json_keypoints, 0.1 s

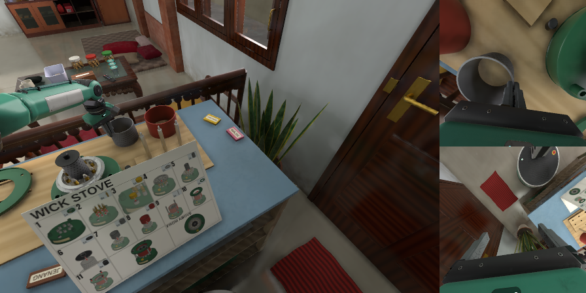R 390 -426 543, 0 0 -100, 0 100 0, 110. L 754 464 94, 1 1 -100, -87 50 0, 2. Base. Head 0 47. Camera 136 0 677, 68 0 -73, 0 -100 0
{"right": {"points": [390.7, -426.1, 662.9, 390.4, -491.0, 542.8, 390.3, -361.0, 542.9]}, "left": {"points": [753.2, 463.0, 214.2, 744.4, 469.3, 94.1, 763.9, 458.0, 94.2]}, "base": [0.0, 0.0, 0.000], "head": [0.000, 0.819]}

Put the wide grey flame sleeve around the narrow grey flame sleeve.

{"right": {"points": [390.0, -426.1, 663.1, 389.9, -491.1, 543.1, 389.8, -361.1, 543.2]}, "left": {"points": [747.0, 464.2, 249.6, 740.0, 470.3, 129.5, 756.8, 459.5, 129.7]}, "head": [-0.002, 0.818]}
